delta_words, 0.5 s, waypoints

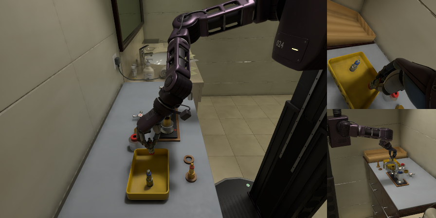R -54 392 410, 1 100 0, -96 1 -29, 7, tips 13 28 105, 20 48 106, 5 48 106, -8 35 51, -18 34 47. Base. Camera 1321, -2 54 84, 100 3 0

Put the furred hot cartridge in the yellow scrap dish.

R left 2 down 5 near 5 tipaway 0 close 7t501506498i499496499m500497499r500500500l500500499 B500500500
